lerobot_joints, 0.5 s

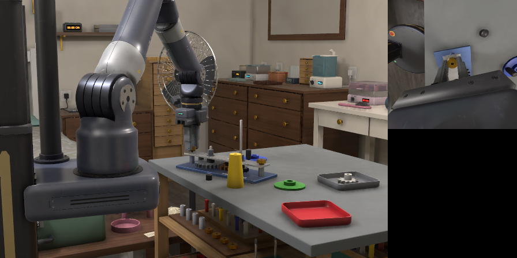R joints -47 45 87 0 48 -79, 376 345 67, 0 0 -100, 81 59 0, 23. Torso joints 465. Base. Camera -139 -1289 389, 30 94 -16, 95 -30 -1
{"j1.pos": -47.3, "j2.pos": 45.2, "j3.pos": 86.9, "j4.pos": 0.5, "j5.pos": 47.8, "j6.pos": -79.2, "grip.pos": 21, "t1.pos": 465.0, "forward.pos": 0.0, "left.pos": 0.0, "turn_left.pos": 0.0}

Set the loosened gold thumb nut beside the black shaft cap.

{"j1.pos": -47.5, "j2.pos": 44.5, "j3.pos": 87.2, "j4.pos": -0.3, "j5.pos": 47.7, "j6.pos": -128.8, "grip.pos": 0, "t1.pos": 465.1, "forward.pos": 0.0, "left.pos": 0.0, "turn_left.pos": 0.0}
